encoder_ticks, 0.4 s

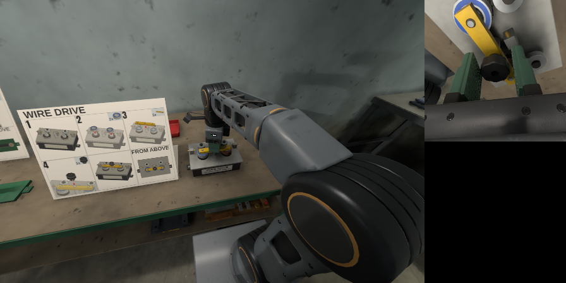R joints -11 -8 109 0 79 120, 384 66 115, 0 1 -100, 94 -33 0, 39. Torso joints 270. Base. Camera 21 150 483, 71 -14 -69, -20 -98 0
1920,1957,3283,2053,2950,3418,39,270,0,0,2048

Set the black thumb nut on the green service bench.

1920,1955,3285,2052,2949,3746,0,270,0,0,2048
